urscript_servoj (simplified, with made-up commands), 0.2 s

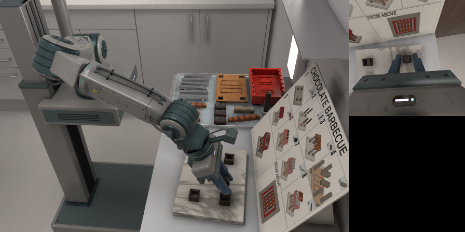R joints -95 -62 -114 77 -48 46 -18, 553 -487 973, 50 -4 -87, -8 -100 0, 31. Torso joints 523. Base. Camera 521 -1031 1637, -12 76 -63, 99 12 -5
servoj([-1.6598, -1.0896, -1.9959, 1.3482, -0.8313, 0.8063, -0.3161])
rq_move(183)
set_torso([0.523])
set_base([0.000, 0.000, 0.0000])

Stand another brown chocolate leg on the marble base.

servoj([-1.6376, -1.0702, -1.9792, 1.3622, -0.8206, 0.8199, -0.3205])
set_base([0.000, 0.000, 0.0001])
